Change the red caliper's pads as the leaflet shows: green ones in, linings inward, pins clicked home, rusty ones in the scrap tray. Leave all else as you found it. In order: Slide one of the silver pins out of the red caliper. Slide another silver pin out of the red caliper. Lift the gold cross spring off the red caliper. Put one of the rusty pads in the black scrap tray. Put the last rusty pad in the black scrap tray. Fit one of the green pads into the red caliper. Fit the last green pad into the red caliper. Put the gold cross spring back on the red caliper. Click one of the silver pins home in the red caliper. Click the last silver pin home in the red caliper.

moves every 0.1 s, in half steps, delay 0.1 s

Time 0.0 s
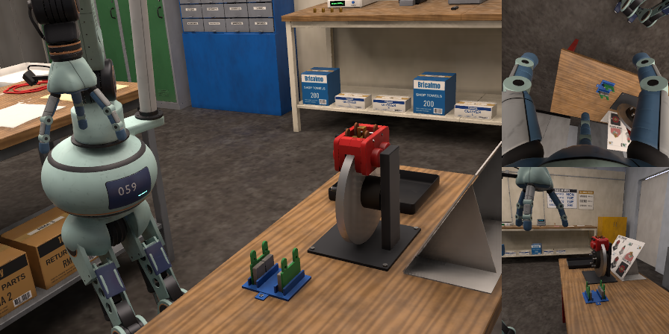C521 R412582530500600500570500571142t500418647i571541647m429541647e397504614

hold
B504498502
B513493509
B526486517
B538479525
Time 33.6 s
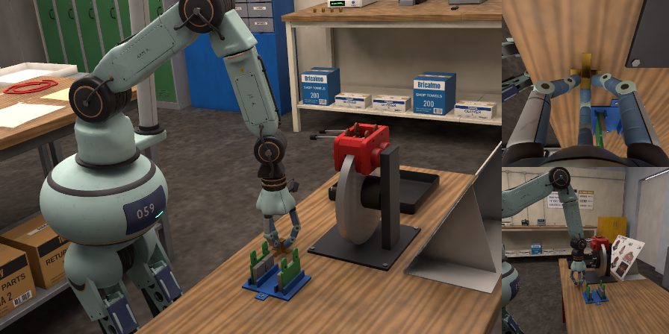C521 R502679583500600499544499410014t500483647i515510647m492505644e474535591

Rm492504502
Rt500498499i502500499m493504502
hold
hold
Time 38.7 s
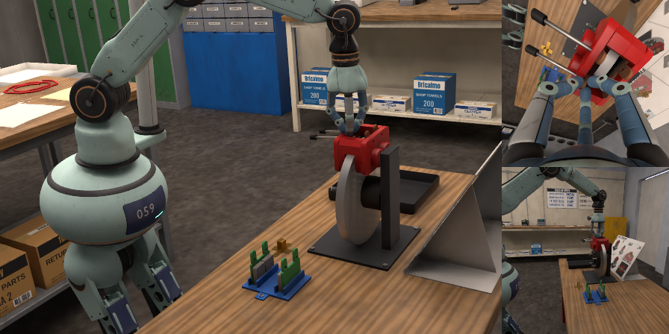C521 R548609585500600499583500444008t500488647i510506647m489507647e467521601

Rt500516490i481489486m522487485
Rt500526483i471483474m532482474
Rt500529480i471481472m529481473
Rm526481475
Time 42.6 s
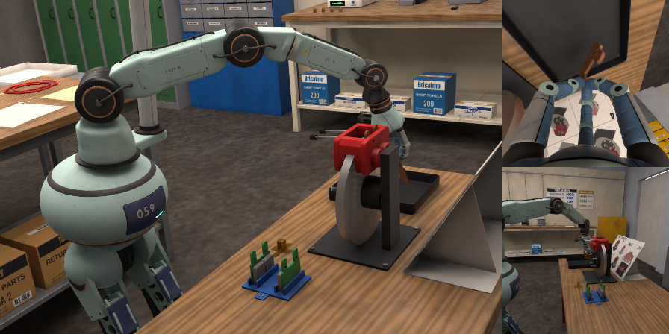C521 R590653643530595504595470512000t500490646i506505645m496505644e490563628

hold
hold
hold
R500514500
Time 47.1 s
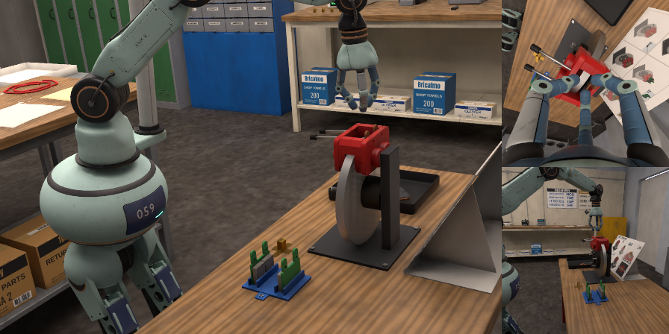C521 R557599592504600500585496448021t500482647i516509646m484509647e470524604

R499502426499508509500
R501502449499506504500
R501502468499504503500
R499500485
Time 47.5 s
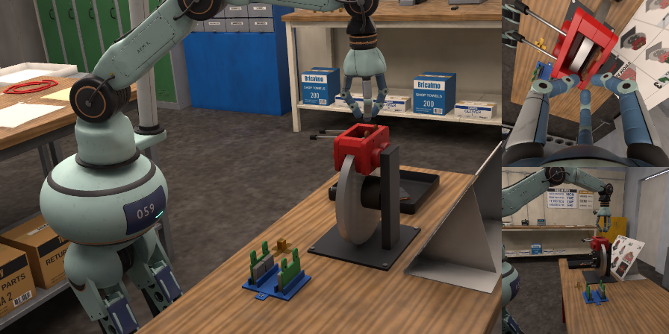C521 R557600579500600500583500444021t500482647i516509646m484509647e473530598

hold
R500500500
hold
R500502500
R500512500
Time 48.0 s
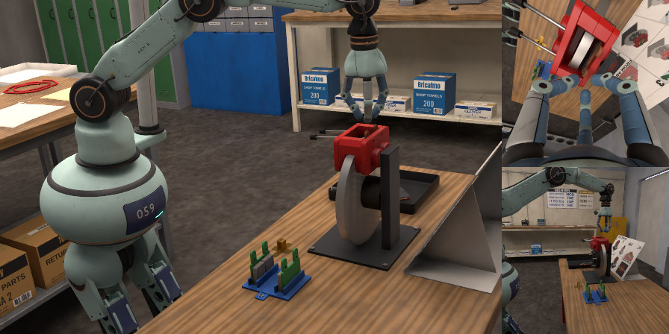C521 R557600579500600500583500444021t500482647i516509646m484509647e473530598

R500524500499498498500
R500528500
R500524500497500499500
R500522500
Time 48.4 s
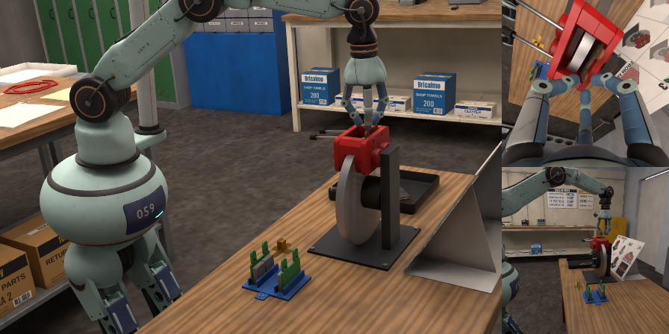C521 R557605579501600499583499444021t500482647i516509646m484509647e473530598

R500520500
R500516500
R500514500
R500510500
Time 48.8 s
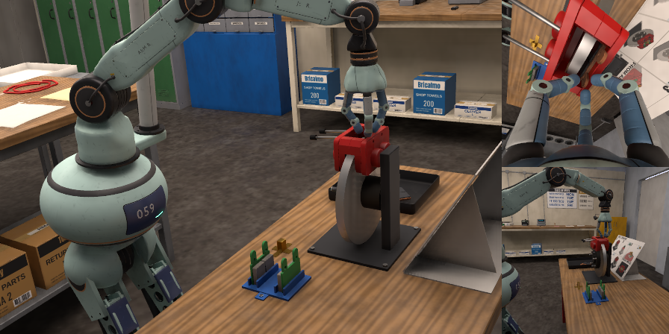C521 R557609579501600499583498444021t500482647i516509646m484509647e473531598

hold
hold
Rt500505500i497498501m504497500
hold
Rt500505500i496498500m504497500
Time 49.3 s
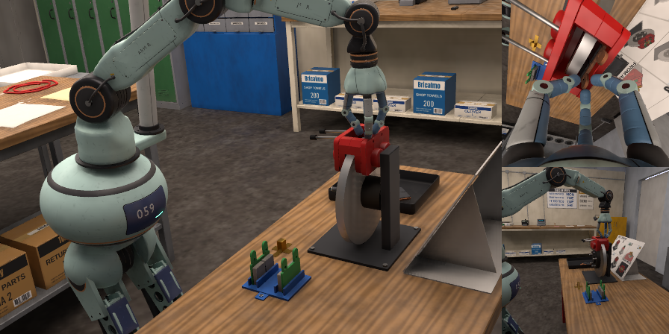C521 R557609579501600498583498444016t500485647i514508647m486508647e474531598

Rt500505500i495497500m505497500
R500502500t500505500i495497500m505497500
Rt500503500i495498500m501500500
Rt500502499i499499499m502499499
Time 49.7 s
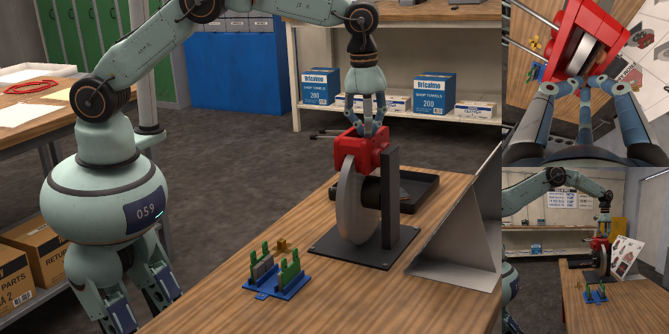C521 R557609579501600498583498444008t500489648i510506647m489506648e473531598

Rt500512493i486492491m515491490
Rt500522486i475485480m528484479
Rt500529480i468480470m533479470
Rt500528480i469481471m527480474
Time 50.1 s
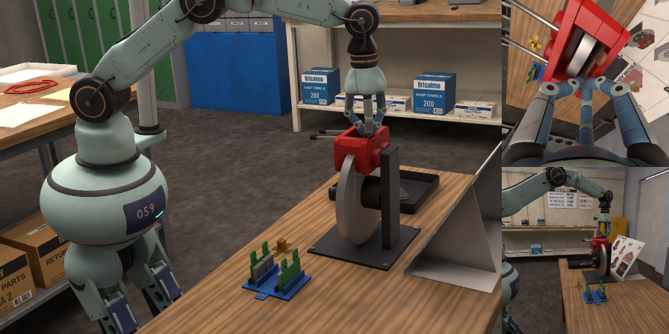C521 R557610579501600499583498444001t500490646i507505645m496505644e474531598

Rt500528480m525480476
Rt500527481m527481474
Rm527481473
hold
R500494500
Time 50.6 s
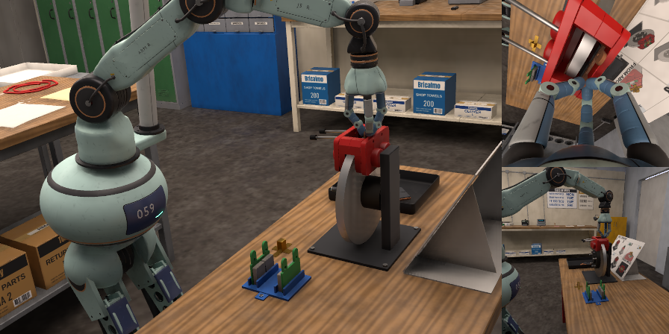C521 R557610579501600499583498444000t500491646i507505645m497505644e474531598

R498486501
R498474501
R498462501
R498450501
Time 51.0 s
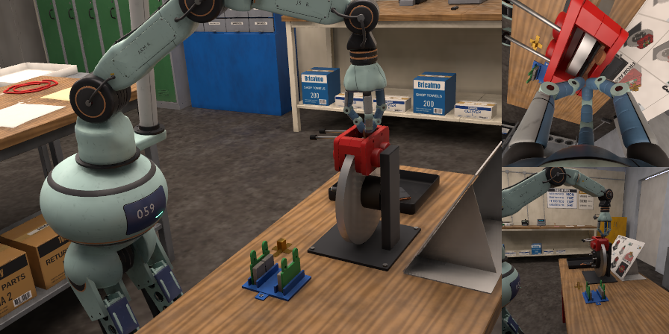C521 R557606579501600499583498444000t500491646i507505645m497505644e473529598

R500442500
R500438500
R500438500
R499446515500498500500
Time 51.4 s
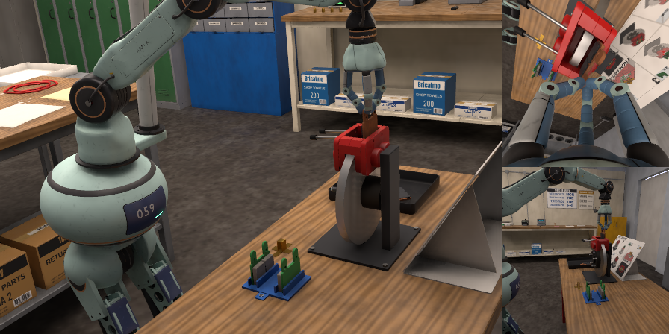C521 R557593579501600499583498444000t500491646i507505645m497506644e472528599

R500460542501496497500
R501476570500492494500
R500488589499490492500
R500494602501488491500
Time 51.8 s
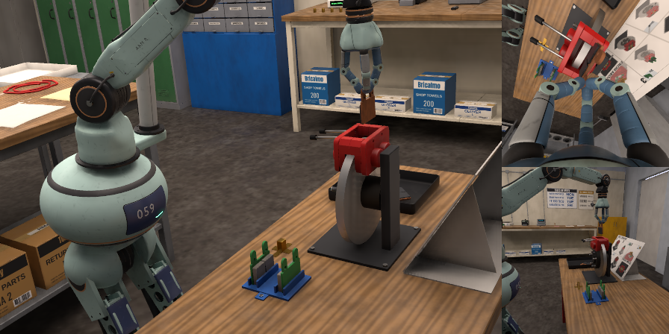C521 R557586590504600498585495448000t500491646i507505645m497506644e468522605

R501496604501488491500
R503504605501486491500
R505516602501484491500
R510534594501482491500
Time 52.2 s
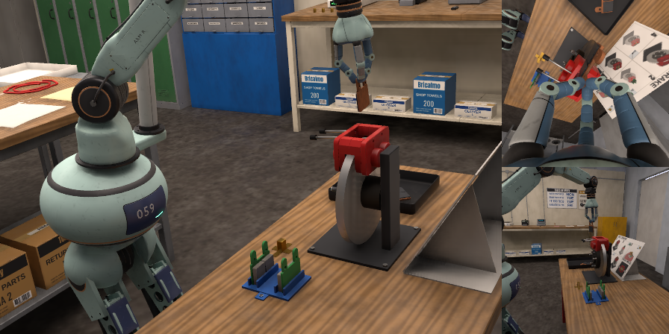C521 R558586613511599499590490457000t500491646i507505645m497506644e464517614

R515554584501480491500
R519570572499478492500
R521580558499476492500
R523586551499476492500
